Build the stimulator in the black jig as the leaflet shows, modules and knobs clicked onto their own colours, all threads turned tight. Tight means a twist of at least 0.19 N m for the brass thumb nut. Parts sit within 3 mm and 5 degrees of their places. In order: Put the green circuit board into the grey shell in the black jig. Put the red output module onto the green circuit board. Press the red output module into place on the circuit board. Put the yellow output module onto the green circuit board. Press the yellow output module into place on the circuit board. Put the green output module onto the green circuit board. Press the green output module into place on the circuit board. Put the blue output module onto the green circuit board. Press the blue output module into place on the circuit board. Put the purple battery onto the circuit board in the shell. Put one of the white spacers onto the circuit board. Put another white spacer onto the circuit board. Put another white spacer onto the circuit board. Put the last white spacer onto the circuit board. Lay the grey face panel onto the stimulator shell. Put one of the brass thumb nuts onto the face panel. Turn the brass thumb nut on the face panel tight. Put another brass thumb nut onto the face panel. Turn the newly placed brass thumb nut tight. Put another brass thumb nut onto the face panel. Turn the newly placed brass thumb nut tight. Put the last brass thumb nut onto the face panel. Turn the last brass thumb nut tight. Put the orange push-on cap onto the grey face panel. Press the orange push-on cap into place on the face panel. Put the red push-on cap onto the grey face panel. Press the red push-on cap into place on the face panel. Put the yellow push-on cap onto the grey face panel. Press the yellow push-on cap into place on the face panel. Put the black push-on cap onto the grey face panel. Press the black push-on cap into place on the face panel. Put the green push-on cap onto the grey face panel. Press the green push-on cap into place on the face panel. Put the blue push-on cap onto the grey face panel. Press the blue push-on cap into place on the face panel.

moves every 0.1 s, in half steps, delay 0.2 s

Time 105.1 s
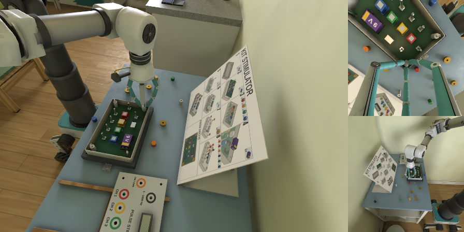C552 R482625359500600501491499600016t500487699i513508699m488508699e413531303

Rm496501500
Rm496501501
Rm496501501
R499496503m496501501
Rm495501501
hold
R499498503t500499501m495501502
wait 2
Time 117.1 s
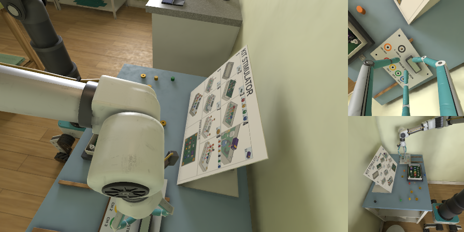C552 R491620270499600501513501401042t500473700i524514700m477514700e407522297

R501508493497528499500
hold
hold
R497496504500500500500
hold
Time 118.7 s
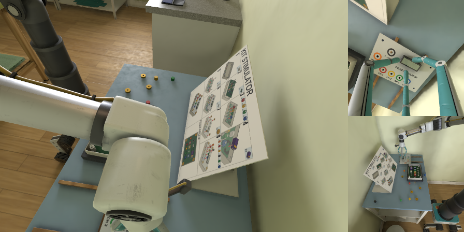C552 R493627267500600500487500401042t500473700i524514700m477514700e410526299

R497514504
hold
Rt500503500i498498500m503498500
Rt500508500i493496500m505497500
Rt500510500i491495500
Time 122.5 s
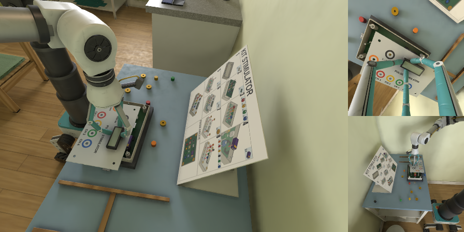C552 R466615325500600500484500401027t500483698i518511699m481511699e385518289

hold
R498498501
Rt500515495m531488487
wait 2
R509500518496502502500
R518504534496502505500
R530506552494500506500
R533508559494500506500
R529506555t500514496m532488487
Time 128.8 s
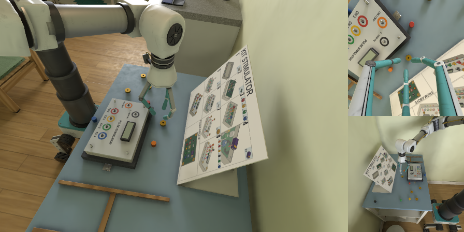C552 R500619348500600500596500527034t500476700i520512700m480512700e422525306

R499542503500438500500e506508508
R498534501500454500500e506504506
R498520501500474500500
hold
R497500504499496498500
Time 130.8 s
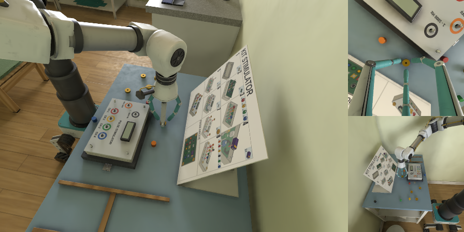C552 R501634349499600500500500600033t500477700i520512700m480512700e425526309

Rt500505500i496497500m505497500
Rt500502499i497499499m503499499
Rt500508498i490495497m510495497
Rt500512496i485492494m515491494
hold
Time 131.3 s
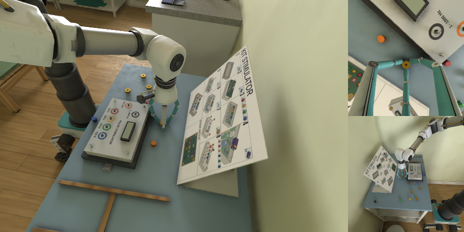C552 R501635349500600500498500600021t500483699i515508699m485508699e425527310

Ri485491494
Rm515492494
Ri485490494
Rt500511496m516492494
Ri484490494
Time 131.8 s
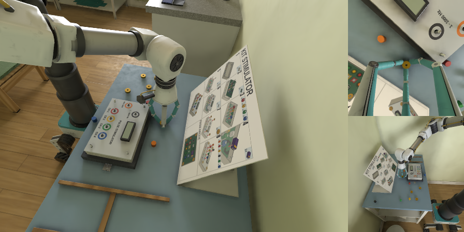C552 R501636349500600500498500600019t500485699i514508699m486507699e425527310

Rm516492494
Rt500511496i483490493m517491493
R498486501500492500500t500512496i482489493
R498464501499478498500m518491493
R493440495499458498500i481489492
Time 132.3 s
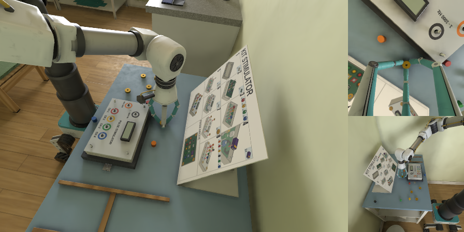C552 R501635349500600500498499600018t500485698i514508699m487507699e425527310

R483420482500434500500t500513496i481488492
R470418464498414501500i480488492m519490493
R459430447500402500500e454444452
R450448436500396500500m520490492
R447466429500396500500
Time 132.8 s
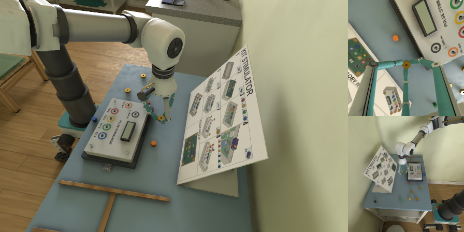C552 R497622343500600500453500588018t500485698i514508699m487507699e420518303

R444480428498394501500
R443490426498394501500
R442494424501394502500
R443496422501396502500
R444498423500404500500
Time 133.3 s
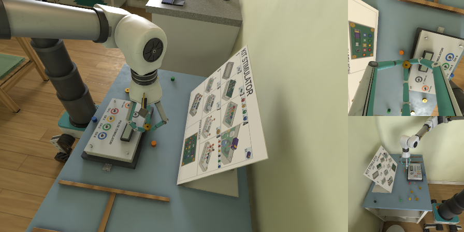C552 R486618328500600500405500532018t500485698i514508699m487508699e407512294

R444500428500414500500
R451502438500430500500
R461506453500448500500e461486487
R475506470500466500500
R487502484
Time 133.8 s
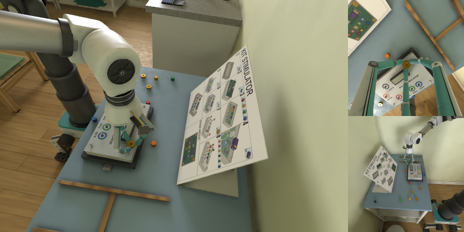C552 R476618313500600500403500475018t500485698i514508699m487508699e395509289

R494500497i479488491m520491492
hold
hold
R496498502497500499500
R496500502
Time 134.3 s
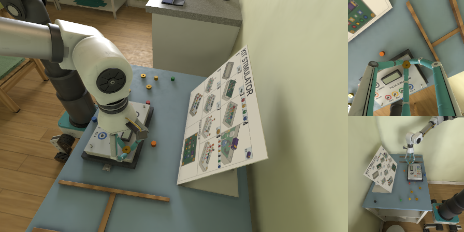C552 R474619311500600500405500468018t500485698i514508699m487508699e393508289

R497502504
R499502503
R499506503
R499510503
hold
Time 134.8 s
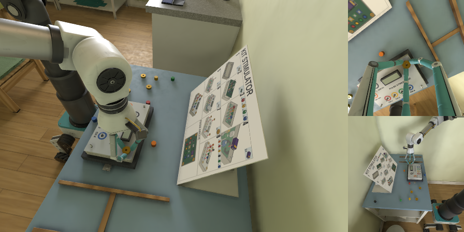C552 R474620311500600499405500468018t500485698i514508699m487508699e393509289

R499504503
hold
hold
hold
R501500502
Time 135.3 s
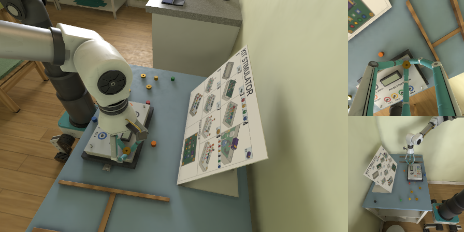C552 R474621311500600499405500468018t500485698i515508699m487508698e394509289

R500500504
hold
R497500504
R495500503
hold
R496502500
R497502499
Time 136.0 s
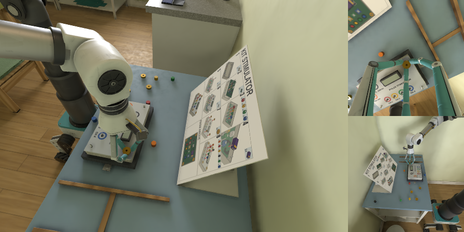C552 R474621311500600499405500468018t500485698i515508699m488508698e394509289

R499502498
R500500500
R501500502t501513496i478489491m519490493
R499502503
hold
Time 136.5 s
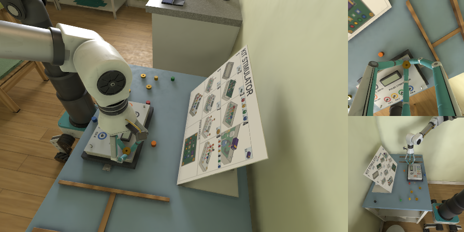C552 R474621311500600499405500468018t500485698i515508699m487508698e394509289

hold
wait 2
R499500503
R498498501
hold
R498496501
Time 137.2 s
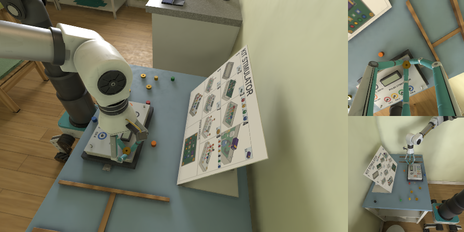C552 R474621311500600499405500468018t500485698i514508699m487508699e394509289

R496496502
hold
R498494505
hold
R500498504
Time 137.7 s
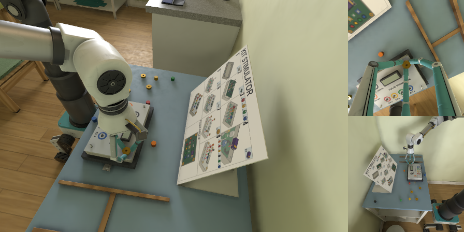C552 R474621311500600499405500468018t500485698i514508699m487507699e393509289

R500500504
R499502503t501512496i478487490m520491492
R499504503
hold
hold
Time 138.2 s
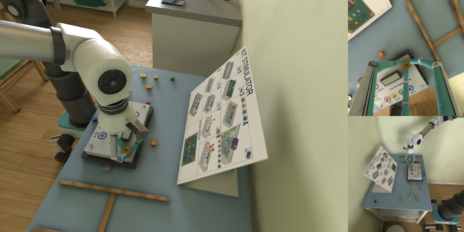C552 R474621311500600499405500468018t500485698i514508699m487508699e394509289

R498500501
R496500502
R496500502
R498502501
R499502503
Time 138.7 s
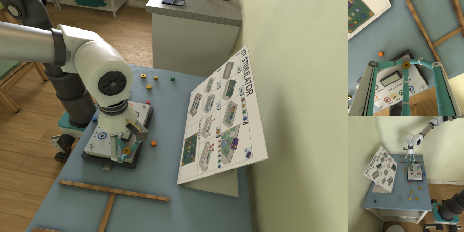C552 R474622311500600499405500468018t500485698i514508699m487508699e394509289

R499502503
R499502503
R498504501
R498504501
hold
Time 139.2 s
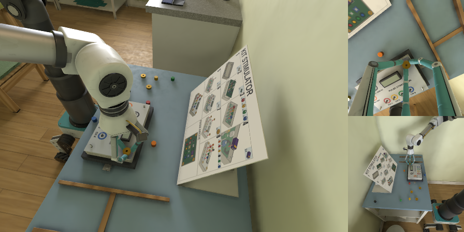C552 R474623311500600499405500468018t500485698i514508698m487508699e394510289

R497504504
hold
hold
hold
R496502502
hold
R499498503
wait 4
R499498503
R498496501500508500500
R498496501502550499500
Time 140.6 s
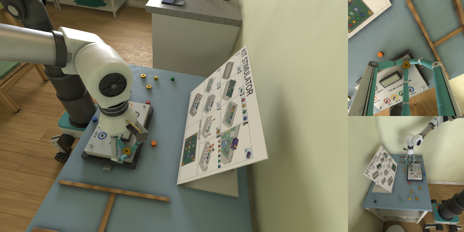C552 R474623311500600499405500468018t500485698i514508698m487508699e394510289

R500496500500596500500
R500498500500634500500
R500498500500648500500e498508501
R500498500500654500500t501512497i478489491m520490492
R500496500500656500500t501511497i476493491m519486491
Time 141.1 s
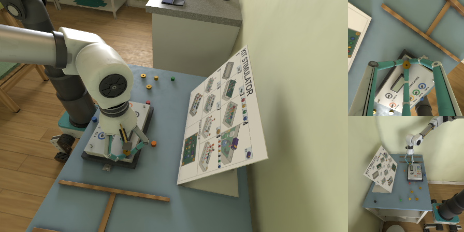C552 R474623311500600500405500531018t500485698i515505698m489511699e394511289

R498496501500656500500t501506499i482498495m512488495e500504500
R498498501498656501500t501507498i479498494m513485494
R498496501498656501500t501510497i477497492m515483492
R498498501500658500500t501512496i475495491m518483491
R498498501500658500500t501512496
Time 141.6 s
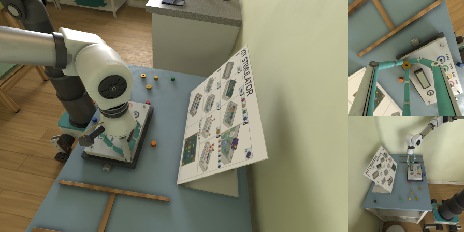C552 R474622311499600500485500599018t500485699i515506698m488510699e393512289

R498498501500656500500t501512496i475494491e496504500
R498498501498656501500t501512496i475495491m518484491
R500498500498656501500
R498498501498658501500t501512496m517483491
R498498501499658498500e497502499
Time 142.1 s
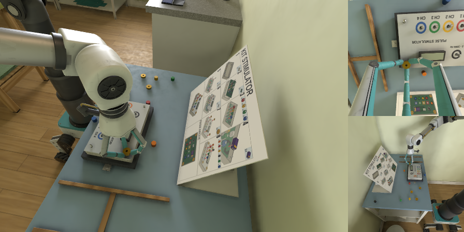C552 R474623311499600500582500557018t500485699i514506698m488510699e392513289

R498498501499656498500t501512496i474496491
R498498501499656498500
R497498499500656500500
R497498499500658500500t501512496i478495491
R497498499500658500500
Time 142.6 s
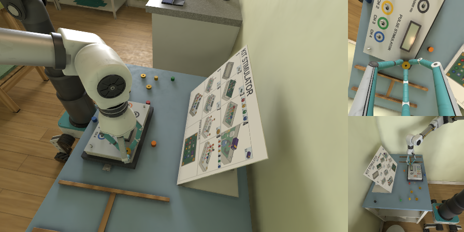C552 R474623312500600501588500452018t500485699i512508698m485507699e391515289

R496498500498658501500t501512496i479494492m521487491e496504500
R496498500498656501500
R496498500500656500500
R496498502500656500500
R496498502500650500500t501509497i485495494m517490493
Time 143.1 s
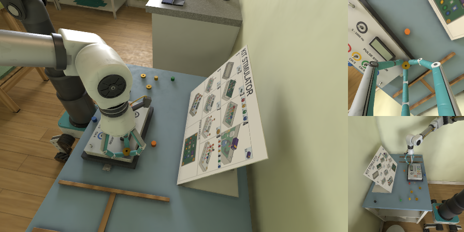C552 R474623311500600500495500400018t500485699i511508698m484507699e391516289

R496498502500612500500t500503499i495498498m506497498
R498496501500560500500t500499500i501500500m499500500
R498496501500484500500t500499500i501501500m499500500e502494499
R498496501500420500500t500498500i501502500m498500500
R499496503500378500500t500498500i501502500m498501500
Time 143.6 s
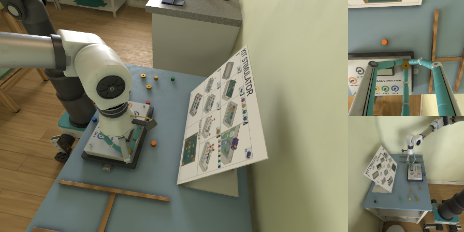C552 R474623311500600500435500424022t500483699i514508698m483509699e390518290

R499496503500360500500t500496500i504503500m497502500
R499496503500356500500t500495500i505502501m497503500e502492499
R499496503500354500500m499502500
R499496503500354500500i503501501
R497498504500352500500e504488498
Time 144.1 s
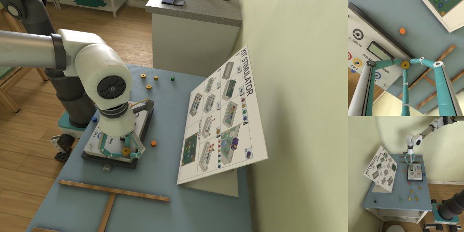C552 R474622311500600500523500403032t500477699i518511699m479511699e391516289

R497498504500352500500
R499496503500354500500t500500501
R499496503500354500500
R498498501500354500500
R498498501500354500500
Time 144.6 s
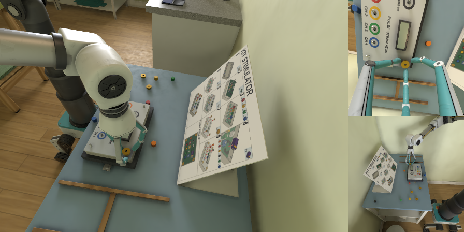C552 R474622311500600500596500471034t500477700i520512699m480512699e392514289

R498498501500354500500e504492500
R499496503500354500500
R499496503500354500500
R497498504500354500500
R497498504500352500500
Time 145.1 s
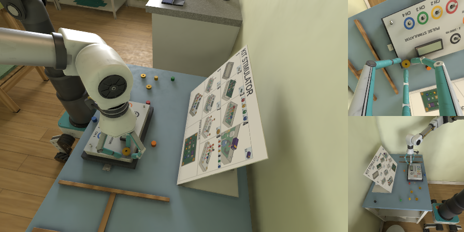C552 R474622311500600500574500568033t500477700i520512699m480512699e392513289

R497496504500352500500e504492500
R499496503500354500500
R499496503500354500500
R499498503500354500500
R496498502500354500500e502492499
